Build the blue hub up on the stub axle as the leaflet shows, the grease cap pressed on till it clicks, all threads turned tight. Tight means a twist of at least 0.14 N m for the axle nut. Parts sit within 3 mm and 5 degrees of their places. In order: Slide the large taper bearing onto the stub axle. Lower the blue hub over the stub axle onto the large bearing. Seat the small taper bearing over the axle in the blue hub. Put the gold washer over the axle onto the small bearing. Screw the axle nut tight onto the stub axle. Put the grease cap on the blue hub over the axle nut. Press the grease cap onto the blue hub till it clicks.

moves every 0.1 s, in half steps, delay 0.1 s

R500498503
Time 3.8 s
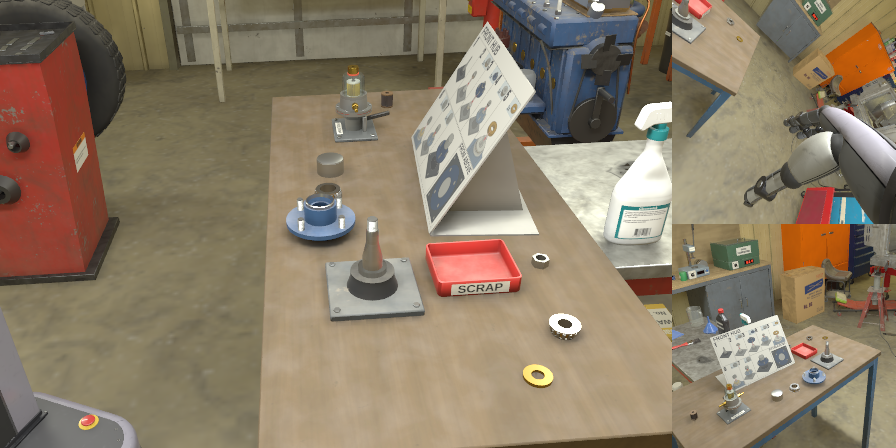C531 R387563373500600500594500466081t513490603i518589604m503590605r489590602e308567388

B501499503
B504495509
B508489519
B512483529
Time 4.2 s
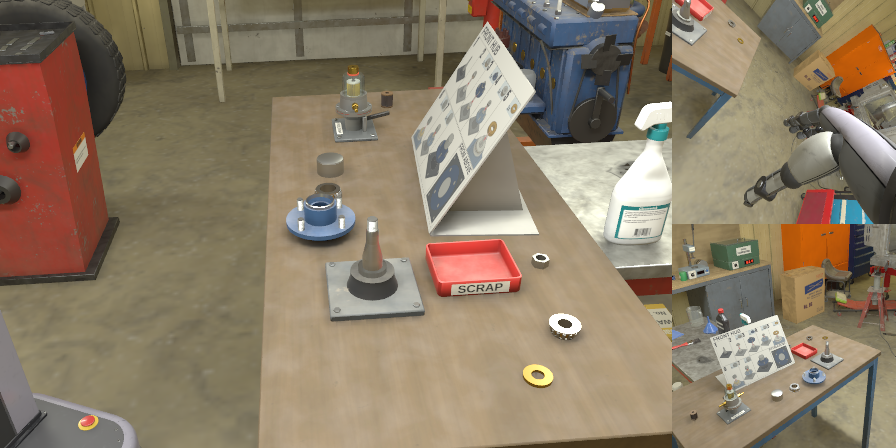C531 R389563373500600500595500468081t513490603i518589604m503590605r489590602e310567388

B516477538
B520473547
B524468555
B528465563
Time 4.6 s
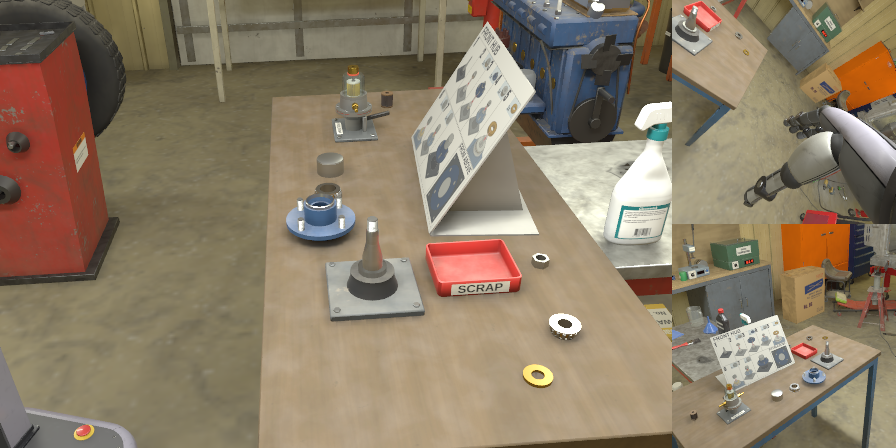C531 R406563371500600500598500479081t513490603i518589604m503590605r489590602e324567378

B531461569
B533459574
B535456579
B537455582
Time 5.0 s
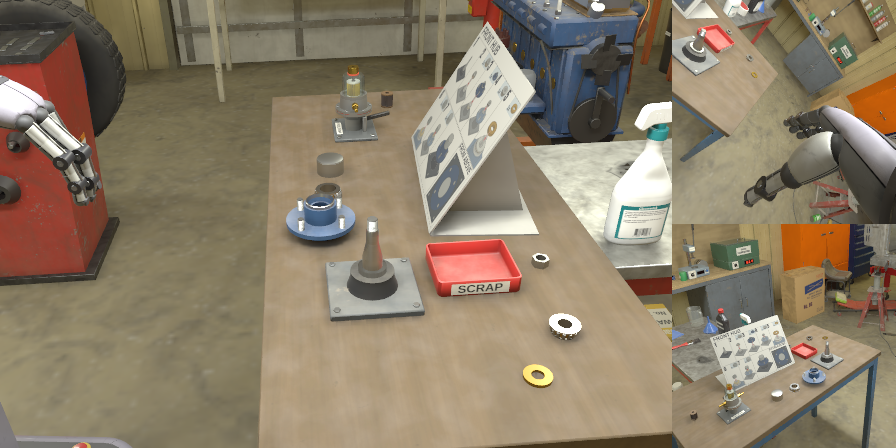C531 R437563374500600500600500499081t513490603i518589604m503590605r489590602e354567365

B538453584
B538453585
B538453586
B538454584
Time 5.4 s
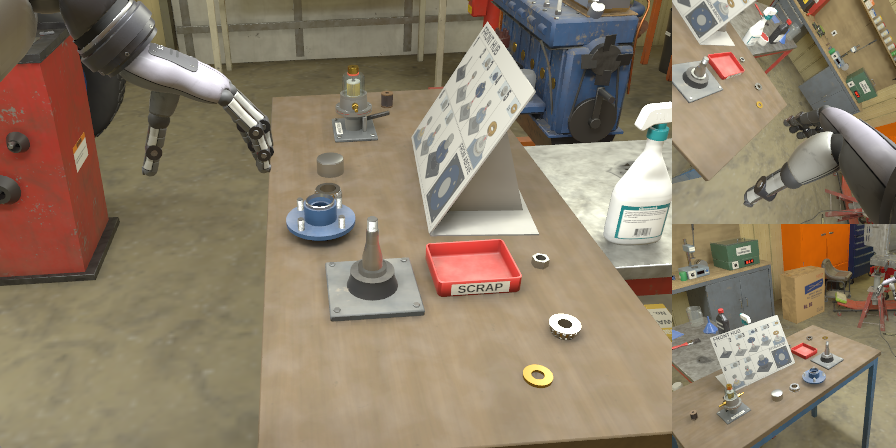C531 R473563386500600500597500523081t513490603i518589604m503590605r489590602e393567356

B537455581
B535457577
B532459573
B529463567
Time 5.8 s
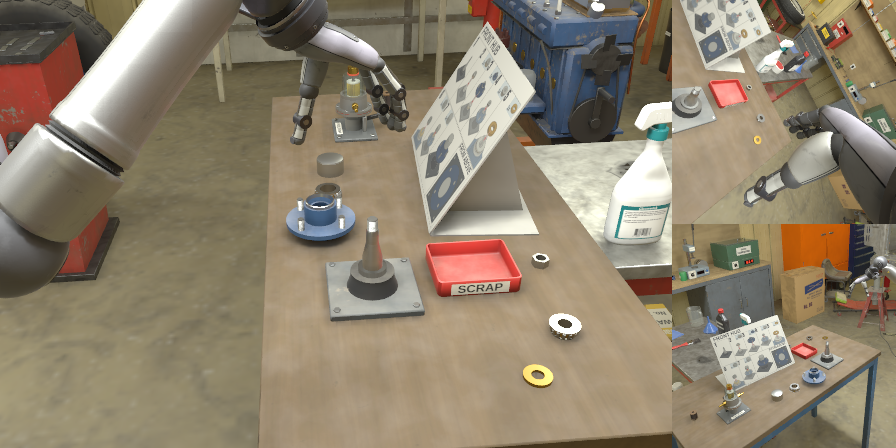C531 R503563404500600500589500545081t513490603i518589604m503590605r489590602e433567358

B526466561
B523470553
B520474545
B516480536
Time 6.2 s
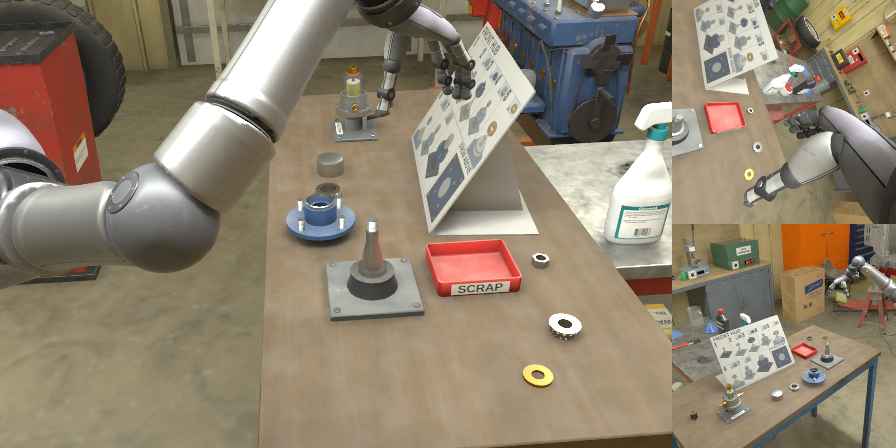C531 R522563422500600500580500560081t513490603i518589604m503590605r489590602e462566365

B511485526
B506491516
B502496507
hold
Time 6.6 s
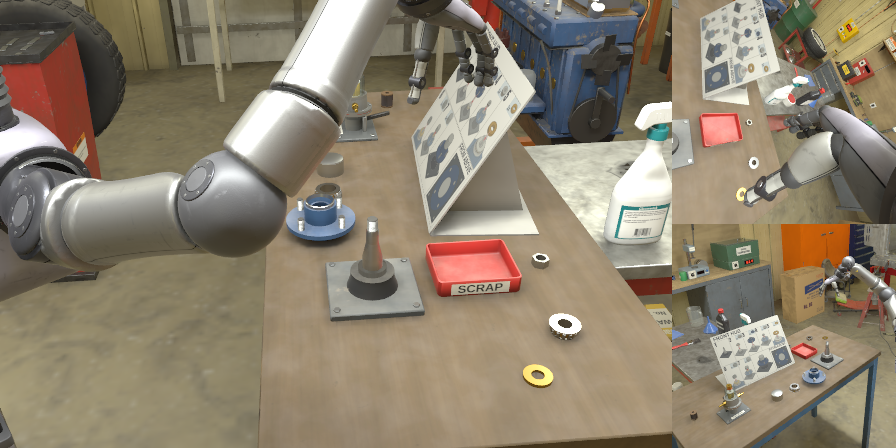C531 R529563431500600500576500565081t513490603i518589604m503590605r489590602e475566370

hold
hold
hold
R494510518
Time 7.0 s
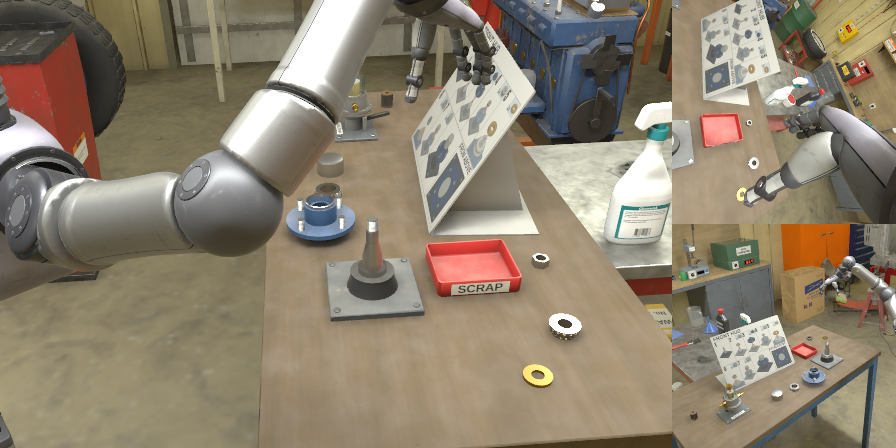C531 R528563430500600500576500565081t513490603i518589604m503590605r489590602e476567370

R484520537500502500500
R473536564
R466548585500504500500
R461560600500504500500
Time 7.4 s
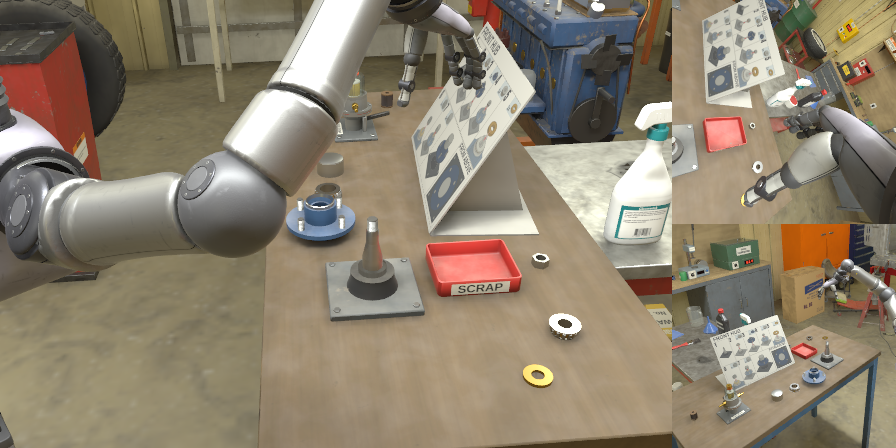C531 R526567437500600500577500564081t513490603i518589604m503590605r489590602e476567370

R457566608500504500500
R455568612500504500500
R455570612500504500500
R455570612500504500500
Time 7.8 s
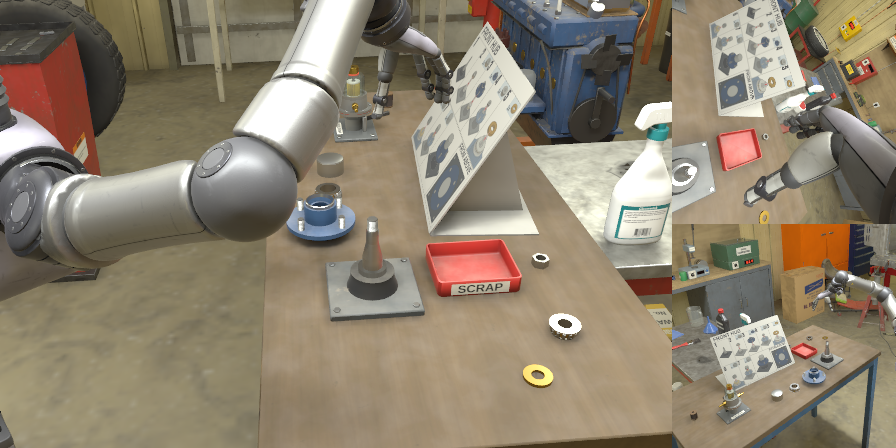C531 R519578455500600500578500562081t513490603i518589604m503590605r489590602e478566375

R455572612500504500500
R455572612502504499500
R455572612502506499500
R455574612
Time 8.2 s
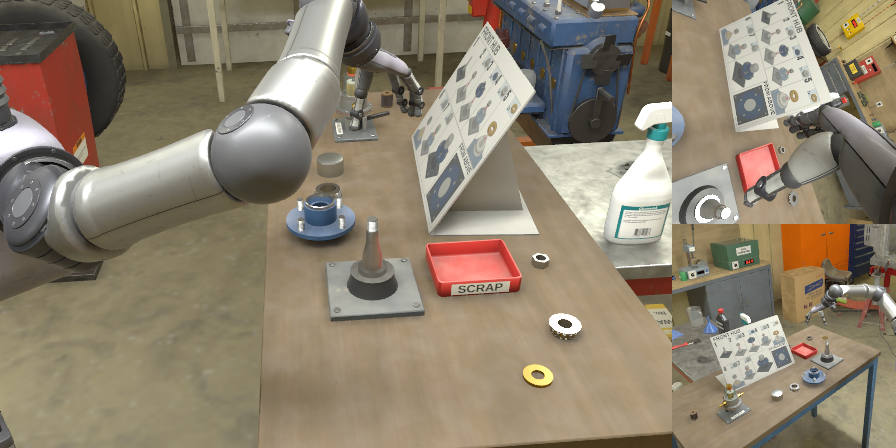C531 R512590473500600499580500560081t513490603i518589604m503590605r489590602e481562385

R455574612501504502500
R456574609501504502500e512498599
R457574608500506500500e509506605
R457576608e503510607
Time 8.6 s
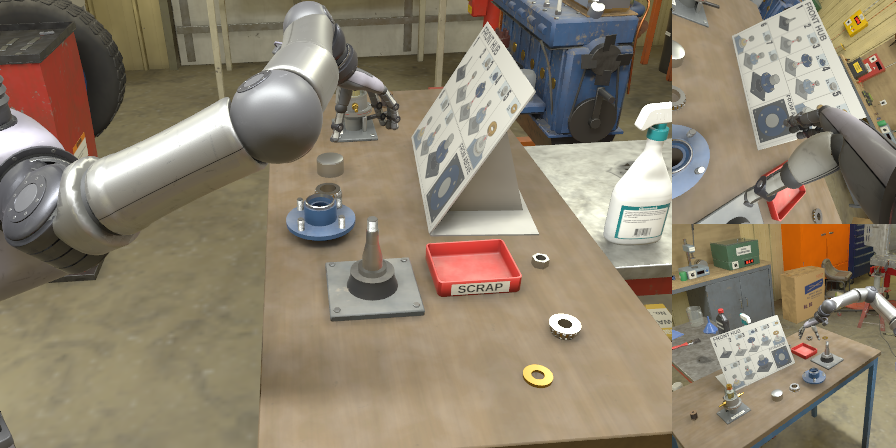C531 R505603492500600500582501558081t513490603i518589604m503590605r489590602e483560400

R457578608502504499500
R456580607502504499500
R457582605502504499500
R458584603502504499500
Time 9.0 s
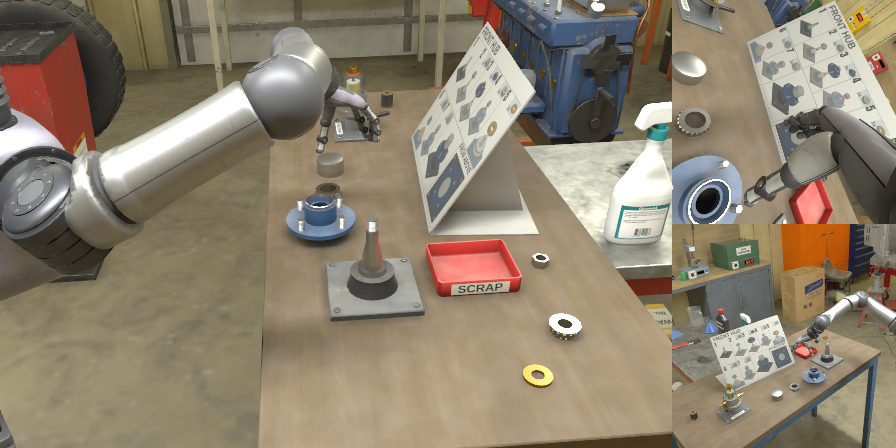C531 R498616510500600500583500555081t513490603i518589604m503590605r489590602e483562419

R459586598500504500500
R464582585500504500500
R471574568500504500500
R480558545502504499500
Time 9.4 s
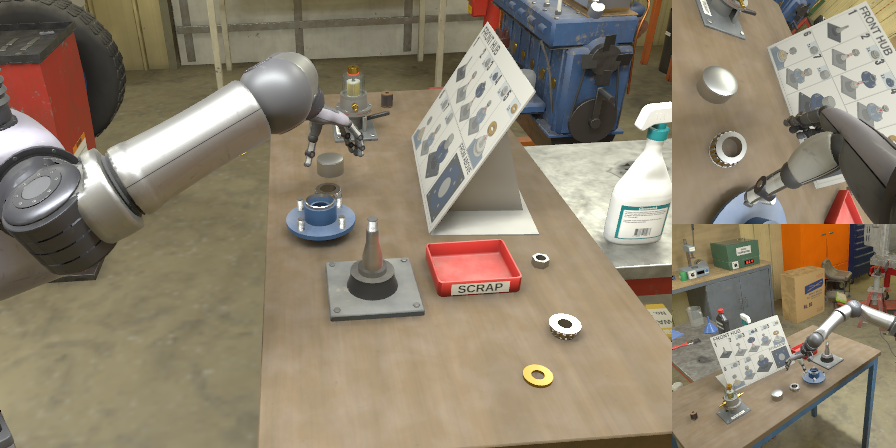C531 R492631526500600499585501553081t513490603i518589604m503590605r489590602e479568438

R488544526
R493526511
hold
hold
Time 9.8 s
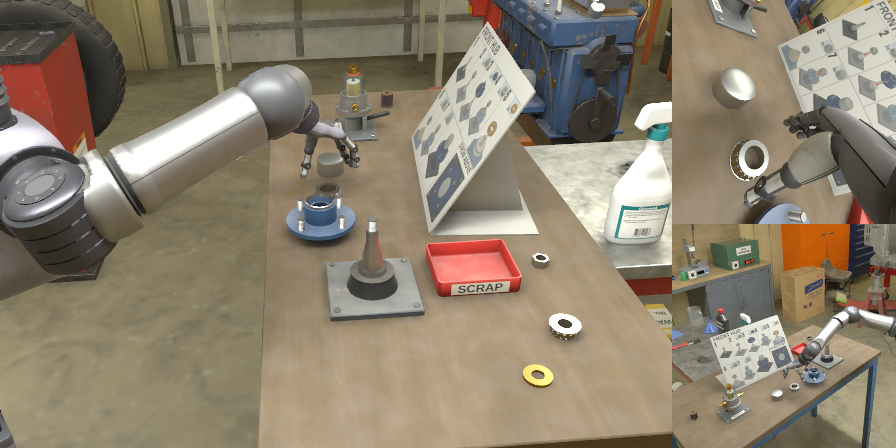C531 R490638531500600500585500552081t513490603i518589604m503590605r489590602e476573445

hold
hold
hold
R497496500
hold
R497496500
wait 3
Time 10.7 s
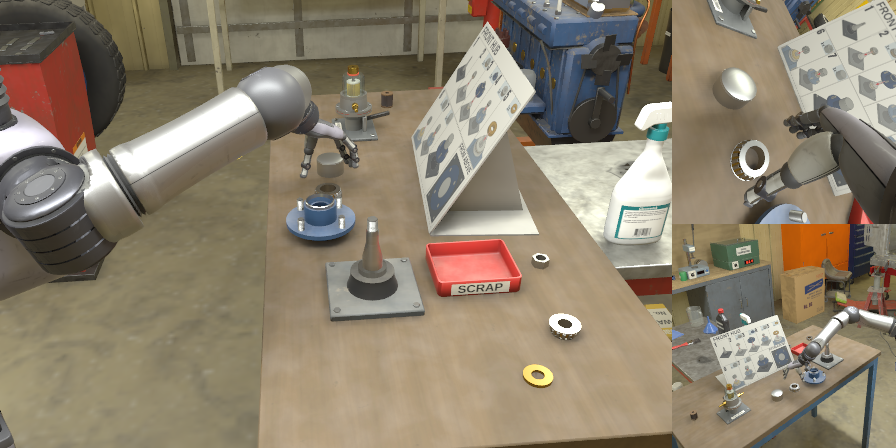C531 R490638531500600500585500552081t513490603i518589604m503590605r489590602e476573445

Ri501500500r500493501
Rm501500500r500468497
Ri502500500m502500500r501447476
Rr502454458
R497498500r501476461
